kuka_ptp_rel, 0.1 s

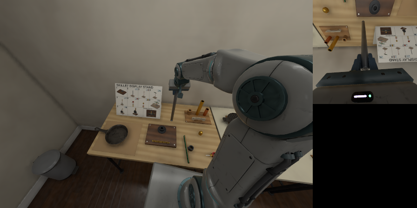R joints -8 7 13 111 -9 39 16, 535 156 366, 40 7 -91, -18 98 0, 21. Torso joints 582. Base. Camera 3 168 792, 68 15 -71, 22 -98 0

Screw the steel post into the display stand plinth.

PTP_REL {A1 -2.94, A2 -0.85, A3 0.77, A4 1.56, A5 -3.91, A6 0.62, A7 8.56}
GRIP(0.0)
